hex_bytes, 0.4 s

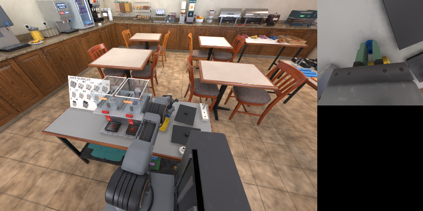R 93 757 713, 14 98 15, 75 -1 -66, 15. Base. Head -83 43. Camera 1529, 0 68 73, 100 0 0

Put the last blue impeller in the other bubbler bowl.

8108007B8800800800FFF800800800800800
